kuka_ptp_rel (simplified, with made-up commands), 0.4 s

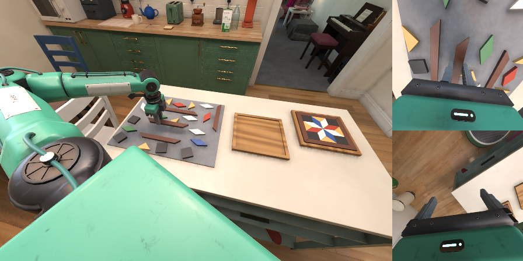R joints -7 119 13 111 119 -84 25, 457 -459 309, 0 0 -100, 0 100 0, 110. L joints 88 92 -100 120 84 -79 -38, 404 499 69, 0 0 -100, 91 41 0, 22. Torso joints 642. Base. Head 38 49. Camera 113 48 579, 52 40 -76, 61 -79 0

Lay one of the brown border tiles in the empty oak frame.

R: PTP_REL {A1 0.19, A2 -0.24, A3 -0.25, A4 0.29, A5 -0.26, A6 0.12, A7 0.13}
L: PTP_REL {A1 2.26, A2 -12.68, A3 -0.54, A4 -3.61, A5 1.34, A6 -1.19, A7 8.91}
L: GRIP(0.0)
SET_torso({t1 2.3})
